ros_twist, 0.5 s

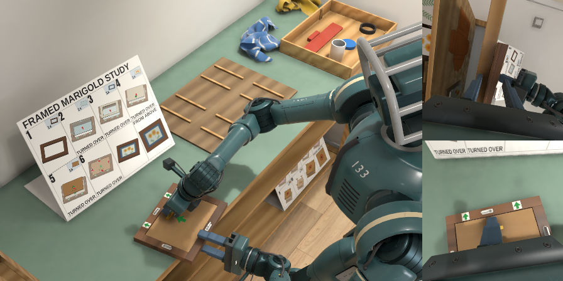R 546 -108 832, 46 -19 -87, -38 -92 0, 0. L 444 -28 809, 92 -38 -2, 2 0 100, 44. Base. Camera 424 964 2073, 1 -74 -67, -100 -5 4

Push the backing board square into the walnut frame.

right_twist: {linear: {x: -0.016, y: 0.004, z: 0.043}, angular: {x: 0.04, y: 0.08, z: 0.00}}
right_gripper: {position: 0.024}
left_twist: {linear: {x: 0.000, y: 0.000, z: 0.000}, angular: {x: 0.00, y: 0.00, z: 0.00}}
left_gripper: {position: 0.000}
cmd_vel: {linear: {x: 0.000, y: 0.000}, angular: {z: 0.000}}
